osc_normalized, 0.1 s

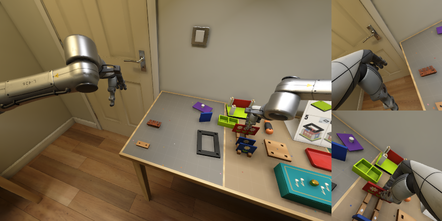R 610 -363 81, 0 0 -100, 97 -26 0, 0, tips 17 39 135, 18 55 136, 7 48 75, -11 45 66. L 604 240 238, 0 0 -100, -100 0 0, 104, tips 9 10 133, 25 -112 135, 7 -113 135, -11 -113 131. Camera 140 5 565, 75 5 -66, 7 -100 0

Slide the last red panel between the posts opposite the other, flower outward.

[0.012, -0.003, 0.130, 0.000, 0.000, 0.000, 1.00, 0.000, 0.000, 0.000, 0.000, 0.000, 0.000, 0.000, 0.000, 0.000, 0.000, 0.000, 0.000, 0.000, 0.000, 0.000, 0.000, 0.000, 0.000, -1.00, 0.000, 0.000, 0.000, 0.000, 0.000, 0.000, 0.000, 0.000, 0.000, 0.000, 0.000, 0.000]
